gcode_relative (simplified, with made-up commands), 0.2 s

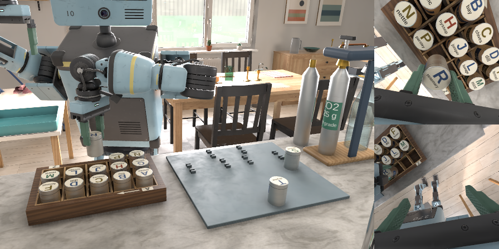R 345 -198 390, 0 0 -100, 0 -100 0, 110. L 394 27 144, 0 0 -100, 91 -42 0, 46. Base. Camera 1223 327 505, -94 -3 -35, -3 100 1

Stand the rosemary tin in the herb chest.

T2 G91 G1 X0.4 Y-0.2 Z-12.7 A0.0 B0.0 C0.0 S36.4
